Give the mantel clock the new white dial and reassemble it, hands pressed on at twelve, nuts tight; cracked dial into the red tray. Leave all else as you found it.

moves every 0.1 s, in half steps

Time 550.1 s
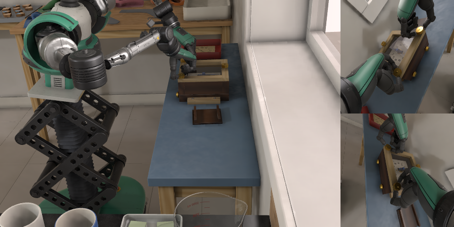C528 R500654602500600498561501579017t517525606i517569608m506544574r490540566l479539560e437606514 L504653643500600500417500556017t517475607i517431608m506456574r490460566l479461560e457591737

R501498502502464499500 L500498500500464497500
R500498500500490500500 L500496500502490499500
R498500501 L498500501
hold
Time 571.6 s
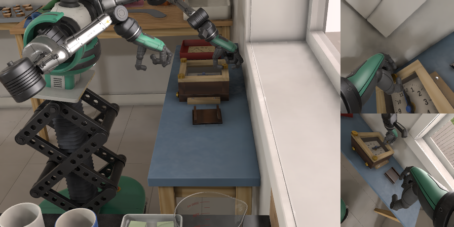C528 R479629564500600499597500526032t515515608i515580609m506543574r490540566l478540559e396605503 L544653614500600500400500509017t517476606i517432607m507456574r490460566l479461559e479593693

L503500534i500501500e496496529
L504498549i500499501e492488540
L521500547
L509500529t497497499i500499500
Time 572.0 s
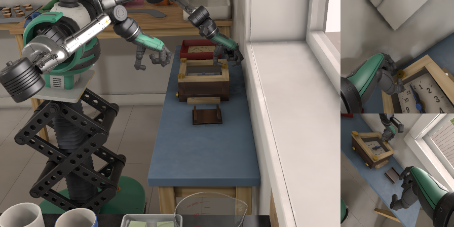C528 R478629565500600499597500526032t515515608i515580609m506543574r490540566l478540559e396605503 L545653623500600500400500509018t517477607i517431608m507456574r490460566l479461559e478592698

L484502506t498497498
L473500483
L485498476t501500500
L495496481
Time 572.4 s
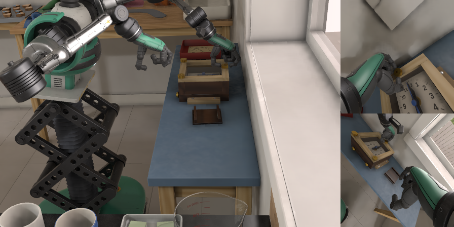C528 R479629565500600499597500526032t515515608i515580609m506543574r490540566l478540559e396605503 L542653619500600500400500509016t517475606i517431607m507456574r490460566l479461559e478592698

hold
hold
hold
hold
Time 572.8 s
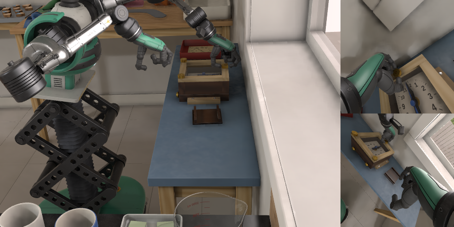C528 R479629565500600499597500526032t515515608i515580609m506543574r490540566l478540559e396605503 L541653619500600500400500509016t517475606i517431607m507456574r490460566l479461559e478592698

L498498488
L501498476
L518500475
L531500484
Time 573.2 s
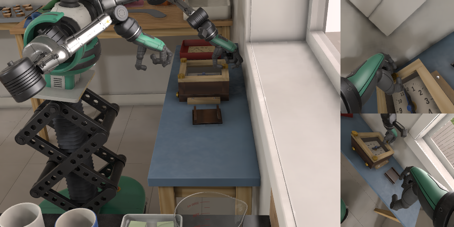C528 R479629565500600499597500526032t515515608i515580609m506543574r490540566l478540559e396605503 L544653615500600500400500509017t518475606i517431607m507456574r490460566l479461559e479593694

L512500508
L490498535t499500500e494488534
L500498547
L517498548t496499499
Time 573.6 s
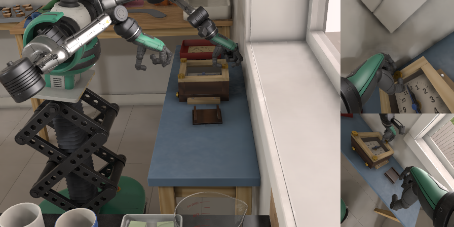C528 R478629564500600499597500526032t515515608i515580609m506543574r490540566l478540559e396605503 L544653620500600500400500509020t520479608i517431607m507456574r490460566l479461559e478592697

L487500537t495497498
L449502520t495496497
L458502488t499499499
L495498465t501500500
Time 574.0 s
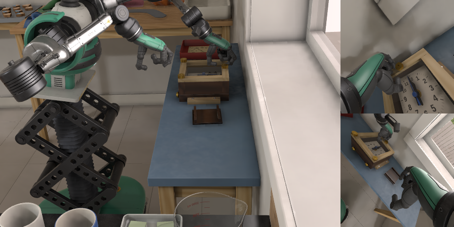C528 R479629565500600499596501526032t515515608i515580609m506543574r490540566l478540559e396605503 L538653622500600500400500509017t515475606i517430608m507456574r490460566l479461559e477591703

L495498457e506496464
L483500454e504494468
L516500466e506504464
L554500483i501507498e508514460
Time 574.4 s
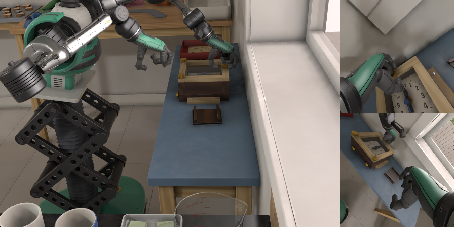C528 R479629564500600499597500526032t515515608i515580609m506543574r490540566l478540559e396605503 L541653615500600500400500509017t517475606i517430608m507456574r490460566l479461559e478592695

L540500513e502506493
L501502536i500501500
L504500549i500499501
L518500550t497499500
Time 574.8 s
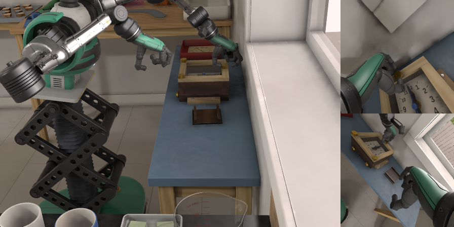C528 R478629564500600499597500526032t515515608i515580609m506543574r490540566l478540559e396605503 L543653620500600500400500509020t520478608i517431608m507456574r490460566l479461559e478592697

L487500537t496497499
L449502520
L458502488t499499500
L495498465t501500500e506496469
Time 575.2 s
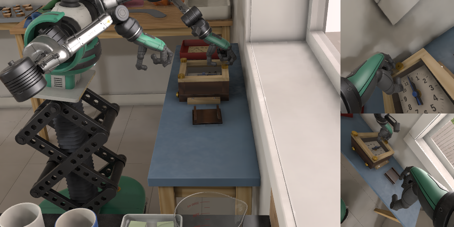C528 R479629565500600499596500526032t515515608i515580609m506543574r490540566l478540559e396605503 L538653622500600500400500509017t516475606i517430608m507456574r490460566l479461559e477592703

L497498456e506494461
L483500454i500502499
L516502466
L554500483i501508498
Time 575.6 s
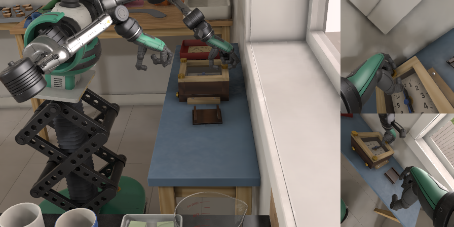C528 R479629564500600499597500526032t515515608i515580609m506543574r490540566l478540559e396605503 L541653615500600500400500509017t517476606i517430608m507456574r490460566l479461559e478592695

L540498513
L503500534i500501500
L506500547i500499500e492492540
L518500550t496499500
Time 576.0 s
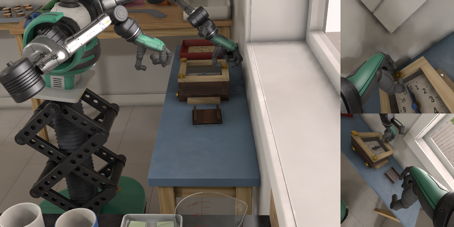C528 R478629564500600499597500526032t515515608i515580609m506543574r490540566l478540559e396605503 L544653620500600500400500509020t520479608i517431607m507456574r490460566l479461559e478593697

L487500537t495497499
L447502518t496496498
L458502488t500499499
L496498467t501500500
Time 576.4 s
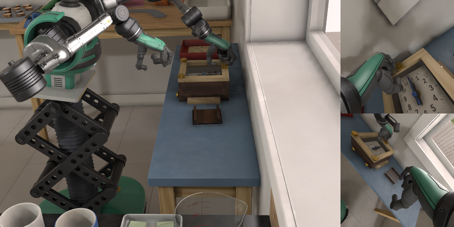C528 R479629565500600499596501526032t515515608i515580609m506543574r490540566l478540559e396605503 L538654622500600500400500509017t516475606i517430608m507456574r490460566l479461559e477592703

L497498456e506494461
L483500454
L516500466
L554500483i501507499
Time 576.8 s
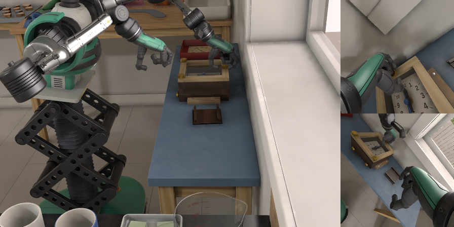C528 R479629564500600499597500526032t515515608i515580609m506543574r490540566l478540559e396605503 L541653615500600500400500509017t517476606i517430608m507456574r490460566l479461559e478592695

L540498513
L501500536i500501500
L504498549i500499500
L518500550i500499500e494496531
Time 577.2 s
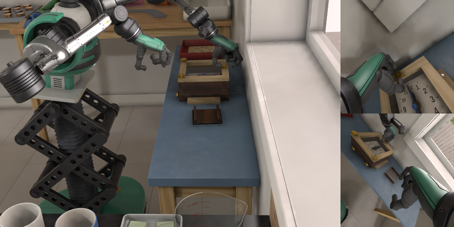C528 R479629564500600499597500526032t515515608i515580609m506543574r490540566l478540559e396605503 L544653620500600500400500509020t520478608i517431608m507456574r490460566l479461559e478593697

L485500536t496497499e491490536
L447500518t497496498e490486537
L458502488e496492508
L495498465t501500500e506496469
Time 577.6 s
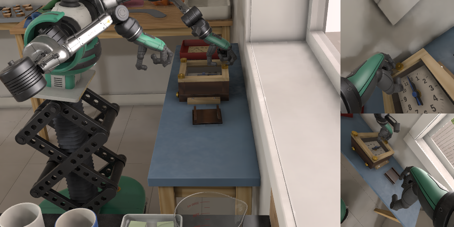C528 R479629565500600499596501526032t515515608i515580609m506543574r490540566l478540559e396605503 L538653622500600500400500509017t516475606i517430608m507456574r490460566l479461559e477591702

L495498457
L480498454
L495500473i501505499
L520500493i501509498
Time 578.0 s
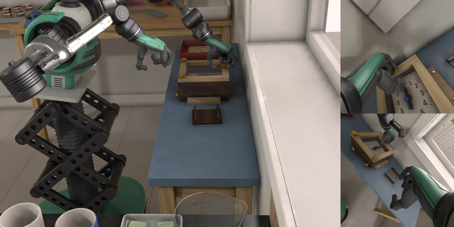C528 R479629564500600499597500526032t515515608i515580609m506543574r490540566l478540559e396605503 L538653616500600500400500509017t517476606i517430608m507456574r490460566l479461559e478591696

L526500515
L516500526500494500500i500501500
L505500519500454500500i500499500
L498498507500412500500e505492428
